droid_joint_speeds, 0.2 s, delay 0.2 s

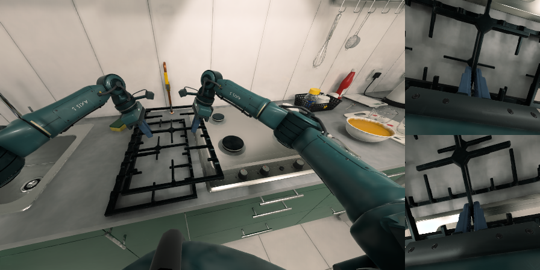R joints 80 18 -65 62 -93 91 -49, 587 -70 116, 0 34 -94, 100 1 0, 8. L joints 84 25 -73 64 -86 89 -51, 587 112 117, 0 -32 -95, -100 -1 0, 8. Torso joints 411. Base. Head -11 38. Camera 116 -17 452, 77 -15 -62, -19 -98 0

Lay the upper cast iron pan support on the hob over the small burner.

[-0.01, 0.02, 0.00, 0.03, 0.00, 0.00, 0.00, 1.00, 0.00, -0.01, 0.00, -0.02, 0.00, 0.00, 0.00, 1.00, 0.000, 0.000, 0.000, 0.00, 0.00, 0.00]
